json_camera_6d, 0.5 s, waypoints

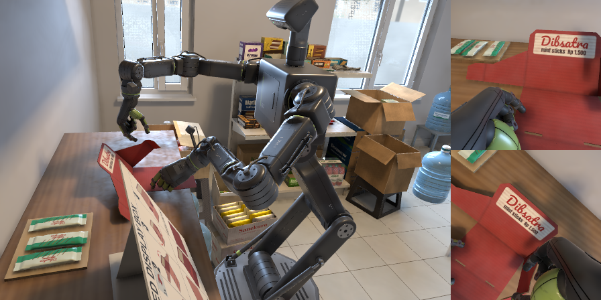R -302 -55 1147, 48 74 48, -84 55 -1, 21, tips 14 22 125, 15 73 125, 7 43 73, -10 40 63, -22 40 56. L -211 112 1116, -43 53 73, 76 -23 61, 49, tips 15 -3 124, 15 -89 124, 6 -44 74, -10 -40 66, -21 -39 59. Base. Camera 597, 7 -91 -42
{"right": {"position": [-0.302, -0.055, 1.147], "rotation": [0.268, 0.392, -0.880, -0.838, 0.546, -0.013], "gripper": 0.021, "thumb": [0.014, 0.022, 0.125], "index": [0.015, 0.073, 0.125], "middle": [0.007, 0.043, 0.073], "ring": [-0.010, 0.040, 0.063], "little": [-0.022, 0.040, 0.056]}, "left": {"position": [-0.211, 0.112, 1.116], "rotation": [-0.495, -0.815, 0.302, 0.757, -0.234, 0.610], "gripper": 0.049, "thumb": [0.015, -0.003, 0.124], "index": [0.015, -0.089, 0.124], "middle": [0.006, -0.044, 0.074], "ring": [-0.010, -0.040, 0.066], "little": [-0.021, -0.039, 0.059]}, "base": [0.000, 0.000, 0.000]}

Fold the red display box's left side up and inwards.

{"right": {"position": [-0.280, -0.083, 1.151], "rotation": [0.189, 0.353, -0.916, -0.888, 0.461, -0.005], "gripper": 0.027, "thumb": [0.015, 0.017, 0.125], "index": [0.015, 0.076, 0.125], "middle": [0.007, 0.043, 0.073], "ring": [-0.010, 0.040, 0.066], "little": [-0.022, 0.040, 0.059]}, "left": {"position": [-0.209, 0.118, 1.119], "rotation": [-0.498, -0.810, 0.308, 0.759, -0.235, 0.607], "gripper": 0.051, "thumb": [0.010, -0.001, 0.124], "index": [0.014, -0.089, 0.125], "middle": [0.006, -0.044, 0.074], "ring": [-0.010, -0.040, 0.066], "little": [-0.021, -0.039, 0.059]}, "base": [0.000, 0.000, 0.000]}
